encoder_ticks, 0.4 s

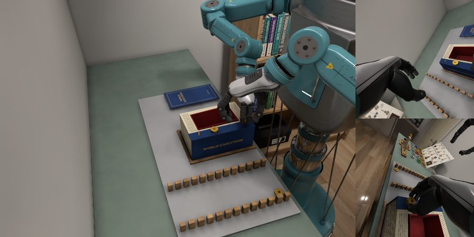R joints 86 21 -95 118 54 -59 46, 369 55 145, 0 0 -100, 50 87 0, 18, tips 15 30 124, 24 63 125, 6 64 125. L joints 82 57 -54 115 76 -83 28, 482 229 311, 0 0 -100, -90 43 0, 46, tips 15 -16 124, 24 -77 125, 7 -77 125. Torso joints 359. Base. Camera 756 698 748, -18 -75 -64, -96 28 -5
3029,2286,970,3390,2658,1379,2567,18,15,30,124,24,63,125,6,64,125,2979,2698,1439,3359,2914,1100,2369,46,15,-16,124,24,-77,125,7,-77,125,359,0,0,2048

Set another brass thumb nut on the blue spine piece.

3024,2287,968,3389,2652,1381,2568,3,17,41,121,23,58,124,6,60,124,2979,2699,1439,3359,2914,1100,2369,46,15,-17,124,24,-77,125,7,-77,125,359,0,0,2048
